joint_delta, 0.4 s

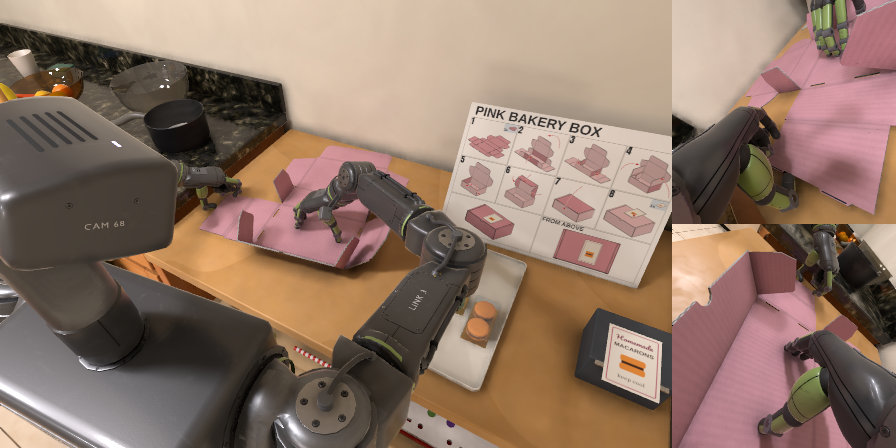R joints 80 15 -90 69 104 -52 -38, 532 54 15, 1 3 -100, 12 99 3, 96, tips 15 -11 122, 21 104 125, 4 106 125, -13 106 122, -28 104 102. L joints 71 66 -86 79 127 -38 -55, 554 342 7, 15 -19 -97, -70 67 -24, 32, tips 13 -13 108, 16 -78 107, 7 -44 74, -10 -40 66, -21 -39 60. Torso joints 389. Base. Camera -79 -309 714, 64 33 -69, 39 -92 -7

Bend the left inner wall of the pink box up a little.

R491492492488499496496499t502503501i500502500m500506500r500500500l500499500 L500500519503526488506494t507494497i500500500m500500499r500500499l500500499 B500500500
